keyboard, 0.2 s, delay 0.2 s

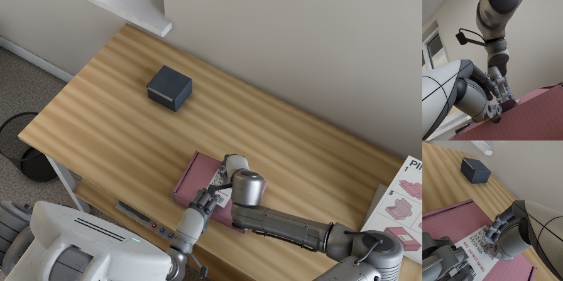R 79 1233 575, -14 99 4, 2 -3 100, 11, tips 16 36 134, 25 65 136, 6 62 134, -11 65 131. L 41 1221 496, 43 45 78, -16 89 -43, 17, tips 16 -33 134, 25 -66 135, 6 -66 135, -12 -67 132. Base. Camera 1323, 2 87 50, 100 -3 0

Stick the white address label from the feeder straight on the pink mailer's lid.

R> z5 middle 0 1 0 L> a3 r2 s6 x4 thumb 0 -1 0
